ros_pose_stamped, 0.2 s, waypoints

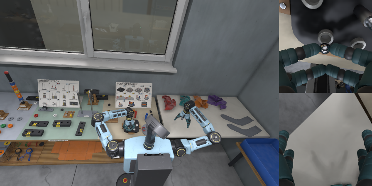R 378 -382 207, -1 0 -100, 65 76 -1, 112, tips 19 -66 131, 19 66 131, -19 66 131, -19 -66 131. L 408 101 31, -24 -6 -97, 26 -97 0, 11, tips 19 13 109, 19 -15 109, -19 -6 109, -19 7 109. Base. Camera -457 186 1236, 76 -12 -64, -7 -99 10
right_pose: {position: {x: 0.3779, y: -0.3818, z: 0.2069}, orientation: {x: -0.344, y: -0.939, z: 0.002, w: 0.002}}
right_gripper: {position: 0.1117}
right_thumb: {thumb_x: 0.0186, thumb_y: -0.0659, thumb_z: 0.1311}
right_index: {index_x: 0.0186, index_y: 0.0658, index_z: 0.1312}
right_middle: {middle_x: -0.0186, middle_y: 0.0658, middle_z: 0.1312}
right_ring: {ring_x: -0.0186, ring_y: -0.0658, ring_z: 0.1312}
left_pose: {position: {x: 0.4080, y: 0.1013, z: 0.0314}, orientation: {x: 0.984, y: 0.129, z: -0.123, w: 0.015}}
left_gripper: {position: 0.0115}
left_thumb: {thumb_x: 0.0186, thumb_y: 0.0128, thumb_z: 0.1094}
left_index: {index_x: 0.0186, index_y: -0.0148, index_z: 0.1092}
left_middle: {middle_x: -0.0186, middle_y: -0.0064, middle_z: 0.1085}
left_ring: {ring_x: -0.0186, ring_y: 0.0066, ring_z: 0.1086}
base: {forward: 0.0000, left: 0.0000, turn_left: 0.000}

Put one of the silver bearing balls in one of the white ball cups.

right_pose: {position: {x: 0.3780, y: -0.3819, z: 0.2068}, orientation: {x: -0.344, y: -0.939, z: 0.002, w: 0.002}}
right_thumb: {thumb_x: 0.0186, thumb_y: -0.0658, thumb_z: 0.1312}
right_index: {index_x: 0.0186, index_y: 0.0657, index_z: 0.1312}
right_middle: {middle_x: -0.0186, middle_y: 0.0657, middle_z: 0.1312}
right_ring: {ring_x: -0.0186, ring_y: -0.0657, ring_z: 0.1312}
left_pose: {position: {x: 0.4094, y: 0.1005, z: 0.0225}, orientation: {x: 0.984, y: 0.129, z: -0.122, w: 0.015}}
left_gripper: {position: 0.0000}
left_thumb: {thumb_x: 0.0186, thumb_y: 0.0106, thumb_z: 0.1084}
left_index: {index_x: 0.0186, index_y: -0.0113, index_z: 0.1075}
left_middle: {middle_x: -0.0186, middle_y: -0.0046, middle_z: 0.1078}
left_ring: {ring_x: -0.0186, ring_y: 0.0051, ring_z: 0.1076}
